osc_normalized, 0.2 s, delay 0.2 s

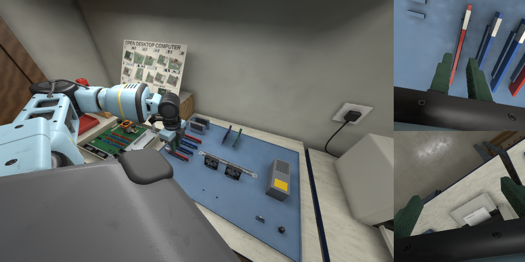R 331 -374 400, 0 0 -100, 0 100 0, 110. L 365 416 71, -1 0 -100, 94 33 -1, 22. Base. Head 49 41. Camera 180 63 508, 49 56 -66, 75 -66 0

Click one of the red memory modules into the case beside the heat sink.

[0.000, 0.000, 0.000, 0.000, 0.000, 0.000, -1.00, -0.018, 0.005, -0.116, 0.002, -0.019, -0.013, 0.61, 0.000, 0.000, 0.000, 0.000, 0.000]
